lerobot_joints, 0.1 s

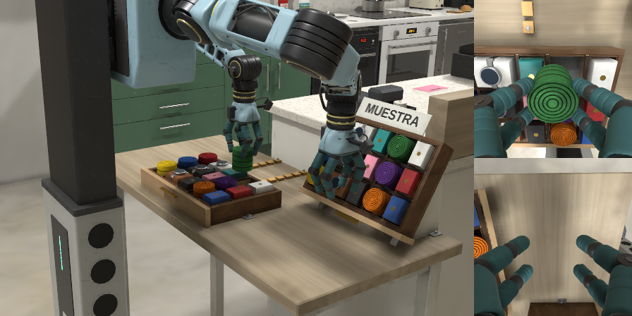R joints 41 86 -70 126 -111 68 43, 334 -338 171, 0 0 -100, -100 0 0, 49, tips 18 -32 131, 19 33 131, -19 32 131, -19 -31 131. L joints 74 31 -107 108 -111 72 -7, 372 74 137, -1 1 -100, 0 -100 -1, 37, tips 19 26 130, 19 -27 130, -19 -27 131, -19 27 131. Torso joints 812. Base. Camera -555 -1282 662, 53 79 -32, 83 -55 1
{"right_j1.pos": 41.2, "right_j2.pos": 86.2, "right_j3.pos": -70.3, "right_j4.pos": 125.6, "right_j5.pos": -110.5, "right_j6.pos": 68.2, "right_j7.pos": 42.7, "right_grip.pos": 44, "right_thumb_x.pos": 18.3, "right_thumb_y.pos": -32.3, "right_thumb_z.pos": 131.4, "right_index_x.pos": 18.6, "right_index_y.pos": 32.5, "right_index_z.pos": 131.4, "right_middle_x.pos": -18.6, "right_middle_y.pos": 31.7, "right_middle_z.pos": 130.7, "right_ring_x.pos": -18.6, "right_ring_y.pos": -31.4, "right_ring_z.pos": 130.6, "left_j1.pos": 74.4, "left_j2.pos": 30.7, "left_j3.pos": -106.7, "left_j4.pos": 107.7, "left_j5.pos": -111.0, "left_j6.pos": 71.9, "left_j7.pos": -7.3, "left_grip.pos": 33, "left_thumb_x.pos": 18.9, "left_thumb_y.pos": 26.3, "left_thumb_z.pos": 130.0, "left_index_x.pos": 18.6, "left_index_y.pos": -26.9, "left_index_z.pos": 130.5, "left_middle_x.pos": -18.6, "left_middle_y.pos": -27.4, "left_middle_z.pos": 130.8, "left_ring_x.pos": -18.6, "left_ring_y.pos": 26.9, "left_ring_z.pos": 130.6, "t1.pos": 811.8, "forward.pos": 0.0, "left.pos": 0.0, "turn_left.pos": 0.0}

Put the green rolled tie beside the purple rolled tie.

{"right_j1.pos": 41.3, "right_j2.pos": 86.1, "right_j3.pos": -70.3, "right_j4.pos": 125.7, "right_j5.pos": -110.7, "right_j6.pos": 68.5, "right_j7.pos": 42.9, "right_grip.pos": 43, "right_thumb_x.pos": 18.2, "right_thumb_y.pos": -32.3, "right_thumb_z.pos": 131.4, "right_index_x.pos": 18.6, "right_index_y.pos": 32.4, "right_index_z.pos": 131.5, "right_middle_x.pos": -18.6, "right_middle_y.pos": 31.8, "right_middle_z.pos": 130.7, "right_ring_x.pos": -18.6, "right_ring_y.pos": -31.3, "right_ring_z.pos": 130.6, "left_j1.pos": 73.4, "left_j2.pos": 26.2, "left_j3.pos": -106.1, "left_j4.pos": 104.7, "left_j5.pos": -111.2, "left_j6.pos": 72.1, "left_j7.pos": -5.8, "left_grip.pos": 20, "left_thumb_x.pos": 18.6, "left_thumb_y.pos": 10.6, "left_thumb_z.pos": 125.4, "left_index_x.pos": 18.6, "left_index_y.pos": -0.4, "left_index_z.pos": 121.0, "left_middle_x.pos": -18.6, "left_middle_y.pos": -0.9, "left_middle_z.pos": 121.3, "left_ring_x.pos": -18.6, "left_ring_y.pos": 1.3, "left_ring_z.pos": 121.6, "t1.pos": 811.8, "forward.pos": 0.1, "left.pos": -0.1, "turn_left.pos": 0.0}
